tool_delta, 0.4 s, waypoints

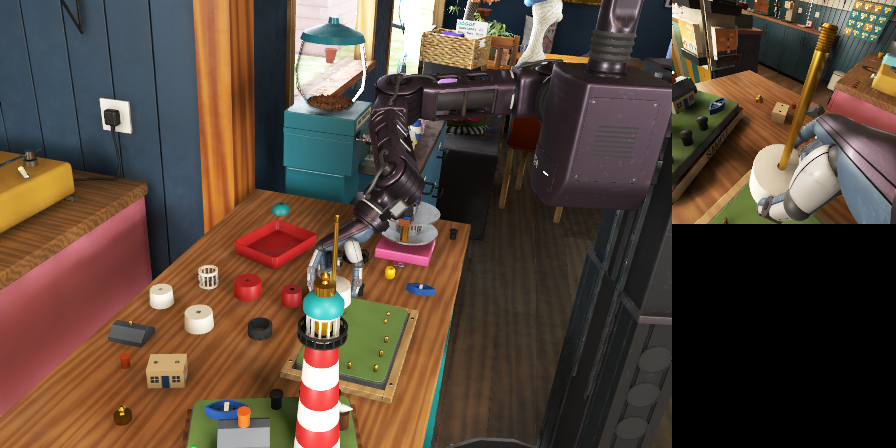R 22 513 817, -1 88 -47, -100 -1 2, 34, tips 12 8 105, 13 72 106, 5 38 53, -9 36 47, -18 35 42. Base. Camera 652, 2 44 90, 100 -5 0

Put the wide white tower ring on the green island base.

R464500568500500500485t501514499i500486499m500500500r500499500l500500500 B500500500
